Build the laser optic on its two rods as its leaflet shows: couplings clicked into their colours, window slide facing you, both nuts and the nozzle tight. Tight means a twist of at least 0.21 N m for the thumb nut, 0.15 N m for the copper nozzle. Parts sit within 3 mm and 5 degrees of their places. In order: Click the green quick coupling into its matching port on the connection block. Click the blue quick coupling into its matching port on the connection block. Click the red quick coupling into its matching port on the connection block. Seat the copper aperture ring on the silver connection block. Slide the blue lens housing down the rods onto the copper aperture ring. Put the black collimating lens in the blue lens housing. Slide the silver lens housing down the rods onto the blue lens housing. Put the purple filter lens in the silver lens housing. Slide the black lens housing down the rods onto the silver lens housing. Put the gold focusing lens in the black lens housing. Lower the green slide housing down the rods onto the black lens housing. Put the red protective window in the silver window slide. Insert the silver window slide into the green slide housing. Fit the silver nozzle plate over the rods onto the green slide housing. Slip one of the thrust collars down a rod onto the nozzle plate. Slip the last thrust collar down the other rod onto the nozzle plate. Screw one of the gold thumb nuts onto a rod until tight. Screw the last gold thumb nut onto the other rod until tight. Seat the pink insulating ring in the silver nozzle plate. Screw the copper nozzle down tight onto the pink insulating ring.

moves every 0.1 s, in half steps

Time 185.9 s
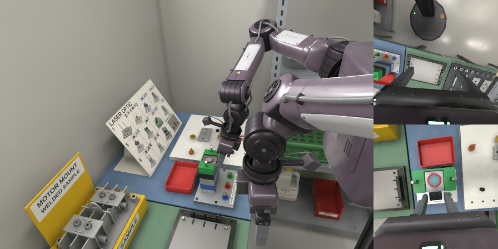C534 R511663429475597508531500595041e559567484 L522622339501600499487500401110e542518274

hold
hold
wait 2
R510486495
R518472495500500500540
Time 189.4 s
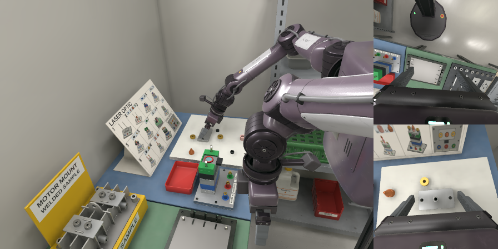C534 R500688514452587516531500595110e590577493 L522622339500600499487499401110e542518273

R501528499
R503522497
hold
R503500497
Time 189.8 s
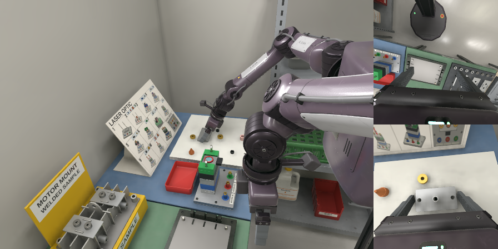C534 R500693514452587516531500595110e587579493 L522622339500600499487499401110e542518273

R501498499
R501498499500500500460
R501498499500500500460
R501496499500500500460
R501498496500500500460
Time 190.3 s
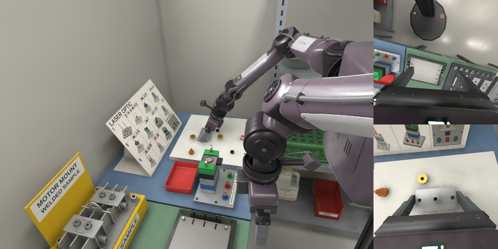C534 R500693514452587515531500595103e586579493 L522622339500600499487500401110e542518273

R501498496500500500490
R503498497500500500490
R501498499500500500490
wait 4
R501480499
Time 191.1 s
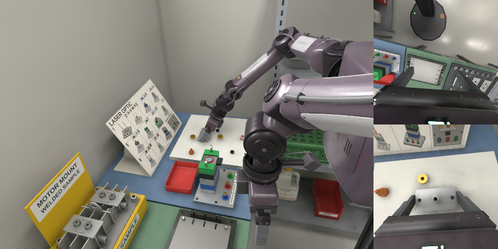C534 R500693514452587515531500595103e586579493 L522622339500600499487499401110e542518273

R501462499
R500446494
R504438487
R505440474
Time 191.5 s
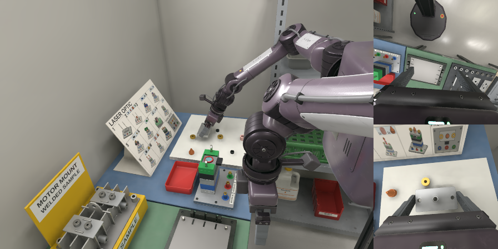C534 R500683513453587515531500595103e593576494 L522622339501600499487499401110e542518273

R506448462
R507454446
R509454432
R509448420
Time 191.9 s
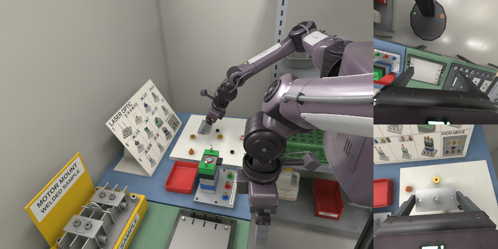C534 R501673502453587516531500595103e600575494 L522622339501600499487499401110e542518273

R511446415
R511444412
R511444412
R511444412
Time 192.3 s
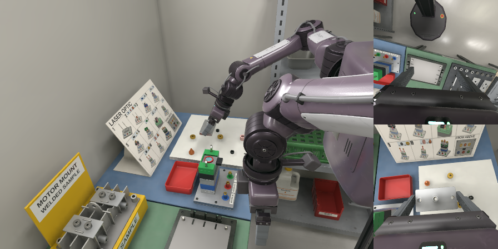C534 R504661484452587516531500595103e605574493 L522622339501600499487499401110e542518273

R511446412
R510450408
R511456403
R512464402
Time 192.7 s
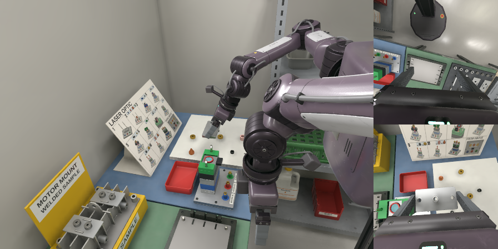C534 R505652467452587516531500595103e600573494 L522622339501600499487499401110e542518274

R512472399
R513484398e405486493
R512492399e392482481
R511500409e392488475
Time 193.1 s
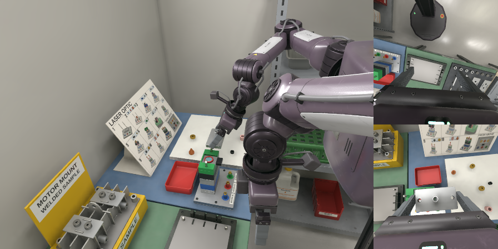C534 R508647443452586515531500595103e581571492 L522622339500600499487499401110e542518274

R512506423e404492471 Le499502501
R509506443e425492471
R507502466e451494479
R505500483e476492488
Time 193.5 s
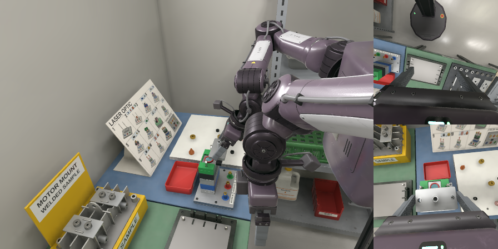C534 R509648431452587515531500595103e564569487 L521622339501600499487500401110e542518274

hold
hold
hold
R486498503
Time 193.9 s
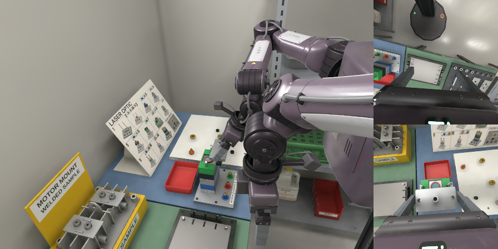C534 R510648430453587515531500595103e563569486 L522622339500600499487500401110e542518274

R468498508
R459498511
R461500513
R473506508
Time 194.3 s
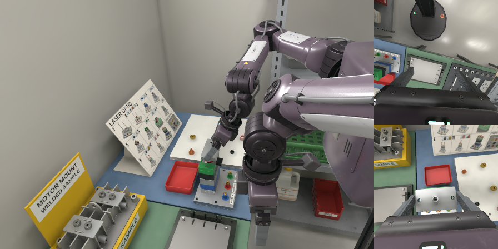C534 R502649432453587516531500595103e563569486 L522622339501600499487500401110e542518274

R489512503
R497516500
R501518499
R503524497
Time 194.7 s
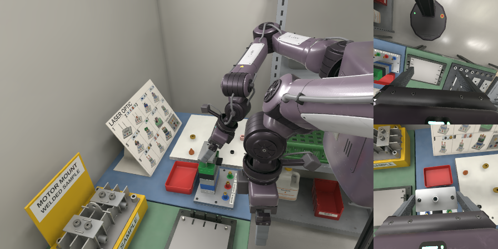C534 R500652433453587515531500595103e563571486 L522622339500600499487500401110e542518274

R501532499
R501528499
R501518499
R501508499
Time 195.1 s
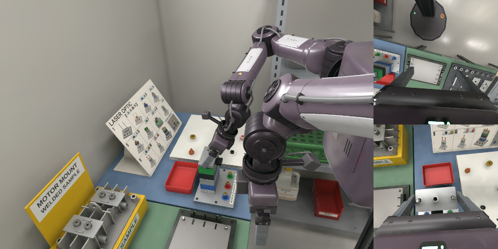C534 R500659433453587515531500595103e563573486 L522622339501600499487500401110e542518274

hold
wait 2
R501498499500500500510
hold
hold
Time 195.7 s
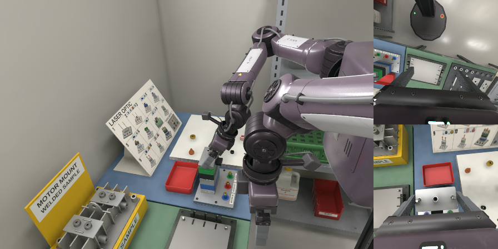C534 R500659433452587515531500595103e563574486 L522622339500600499487500401110e542518274

hold
hold
hold
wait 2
R517490494
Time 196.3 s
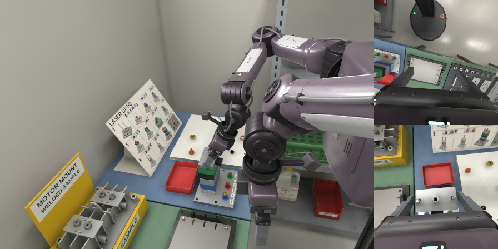C534 R499659433452587515531500595110e563574486 L522622339501600499487500401110e542518274

R532480489
R548472484e503486503
R560470485500500500460e507484504 Le497500503
R564480496500500500460e522494509
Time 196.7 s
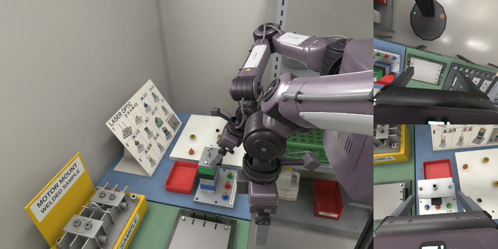C534 R509654430452587515530500595110e564571487 L522622339500600499487500401110e541517274

R564496513500500500460e549506521
R558516532e583512531
R553536549500500500460
R543546565500500500460
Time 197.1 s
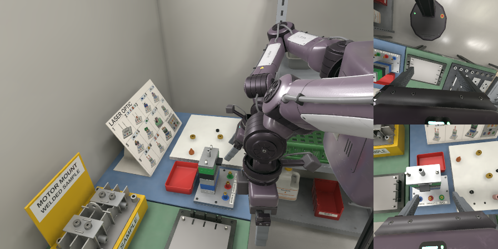C534 R520656435452587515530500595084e582574493 L522622338501600500487500401110e542518274

R535552577500500500460
R523554587500500500467
R513552592
R509552590
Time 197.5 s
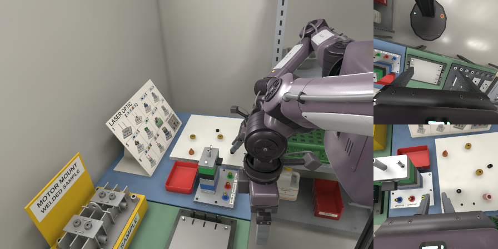C534 R527669455453587515531500595030e611574492 L522622339500600499487500401110e542518274

R506552588e541498492
R506548579
R507540566
R507528548
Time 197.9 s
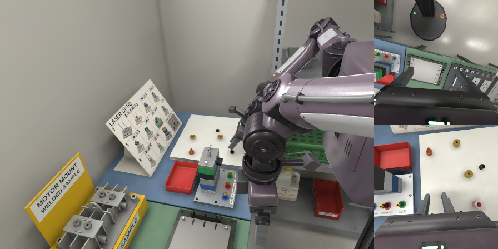C534 R528679471453587515531500595030e617573491 L522622339501600499487499401110e542518274

R505516530
R503506511
Re490496505
R501498499
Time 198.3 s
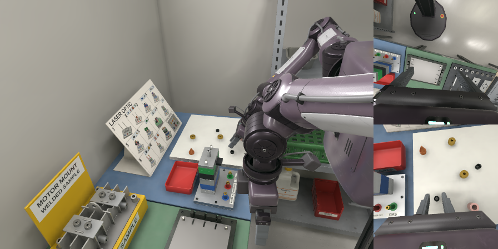C534 R528682477453587515530500595030e616573491 L522622339500600499487500401110e542518274

hold
R501500499
R501512499
R501524499501500501500
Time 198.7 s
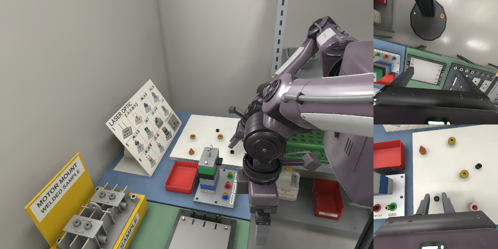C534 R528683477452587515531500595030e615573492 L522622339500600499487499401110e542518274

R501532499
R501536499
R503532497
R503522497
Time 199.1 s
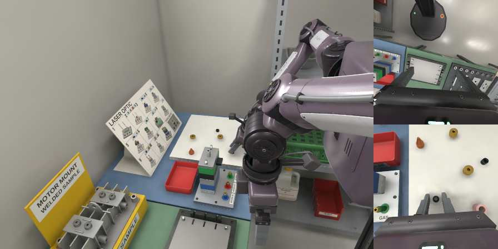C534 R528691477452586515530500595030e608575493 L522622339501600499487499401110e542518274

R503510497
hold
R501498499
R501498499500500500470
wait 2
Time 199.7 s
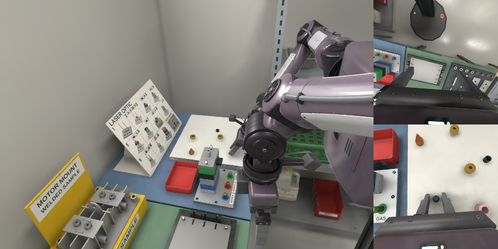C534 R528693477452586515531500595030e607575493 L522622339500600499487500401110e542518274

hold
hold
hold
hold
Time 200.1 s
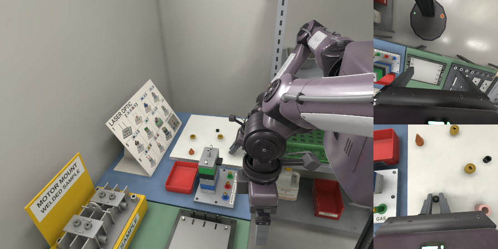C534 R528693477452586515530500595016e607575493 L522622339500600499487499401110e542518274

hold
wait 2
R501482499
R501464499
R501450496
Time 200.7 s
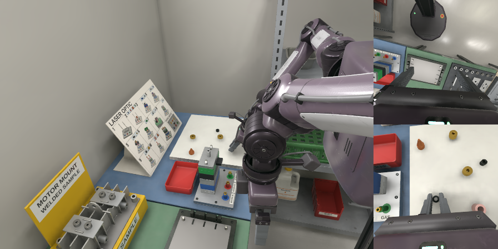C534 R528688477452586515530500595016e610574493 L522622339501600499487499401110e542518274

R500442489
R495444476
R490450464
R486454451
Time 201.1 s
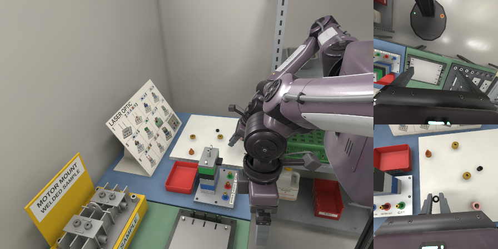C534 R527676472452586515531500595016e616572491 L522622339500600499487499401110e542518274

R481454438
R479450426
R479446420
R477444416
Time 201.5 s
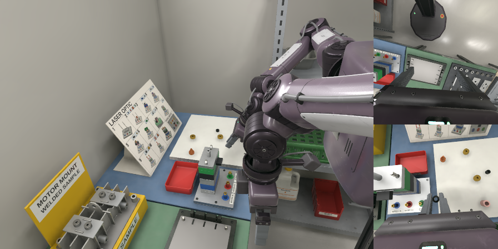C534 R522665456452586515530500595016e610573493 L522622339501600499487499401110e542518274

R477446416
R474446416
R469446419
R458450425
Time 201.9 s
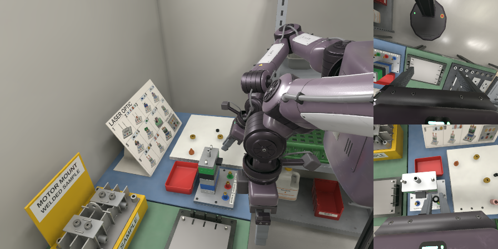C534 R515654438452586515530500595016e585576493 L522622339500600499487499401110e542518274

R447458428e351476460
R438468437e374454451 Le499500501
R436476448500500500500e401442448
R446486461e433452457
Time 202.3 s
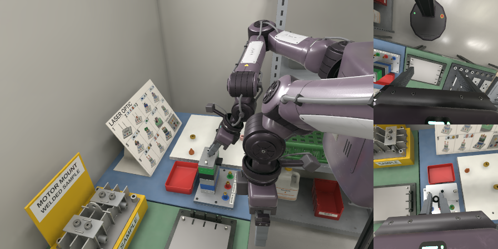C534 R501647426452586515530500595016e558567483 L521622339501600499487500401110e542518274

R459492470e455462466
R477508484e472480477
R490516493e484496488
R499512499
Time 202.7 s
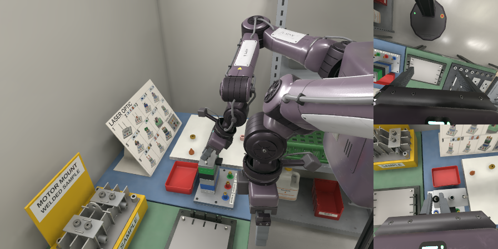C534 R496649423452586515530500595016e550562477 L522622338500600500487500401110e542518274

R503504500
hold
hold
R501502499
R500506500
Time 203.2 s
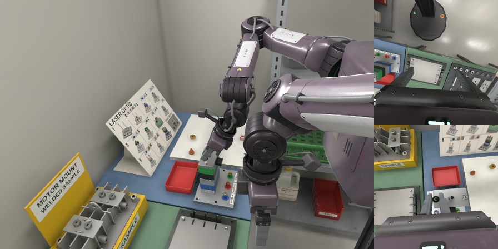C534 R496650423452586515530500595016e550563478 L522622339501600499487500401110e542517274

R501508501
R503510500
R503512500
R501516499
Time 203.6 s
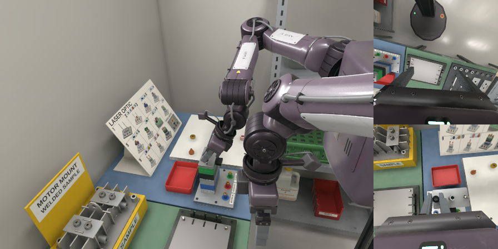C534 R496652423452586515530500595016e550564478 L522622339500600499487500401110e542517274

R501520499
R501516499
R501508499
hold
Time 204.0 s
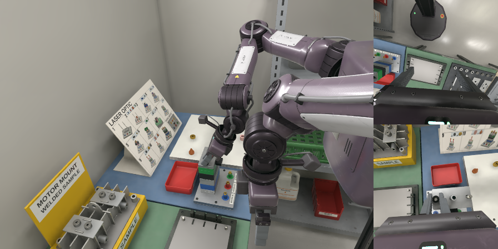C534 R496656423452586515530500595016e549566477 L522622339500600499487500401110e542517274

hold
R501498499500500500510
R501498499500500500509
hold
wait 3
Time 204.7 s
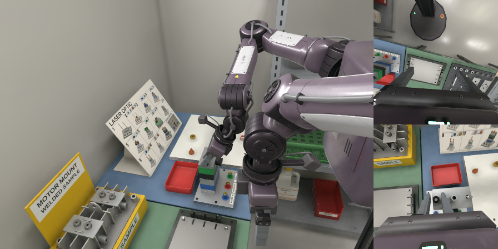C534 R496656423452586515530500595025e549566477 L522622339501600499487500401110e542517274

hold
R503500500
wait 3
R501482499
R503466500
